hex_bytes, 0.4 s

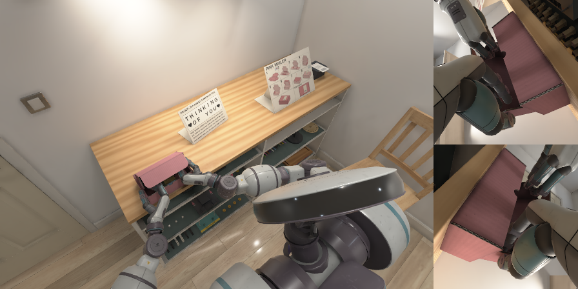R -174 878 660, -49 -8 87, -86 -10 -49, 0, tips 20 42 152, 31 59 152, 6 62 153. L -320 877 506, -73 -8 68, -69 11 -72, 19, tips 21 -38 153, 30 -77 154, 6 -78 154. Base. Camera 1839, -1 75 66, 100 1 0

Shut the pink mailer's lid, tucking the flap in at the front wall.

800800800800800800FFF8008008008008008008008008006BDAD26FA5E0A4768990F7FD8AA8037FF74F7FF80074E801800800800
